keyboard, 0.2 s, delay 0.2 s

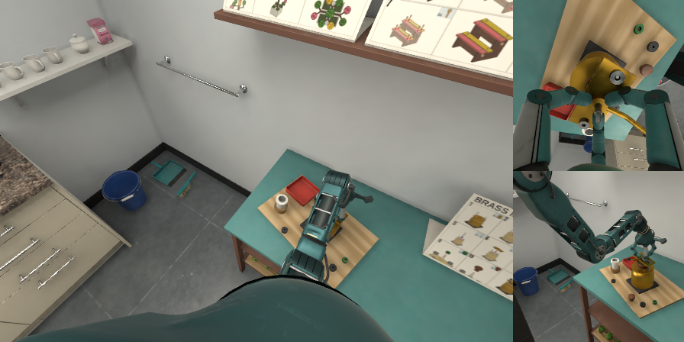R 279 743 404, 0 100 -1, -77 -1 -64, 22, tips 0 -20 135, 16 9 135, -17 10 135. Base. Camera 918, 0 79 62, 100 0 0

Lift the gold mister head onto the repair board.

> d6 r23 e1 x15
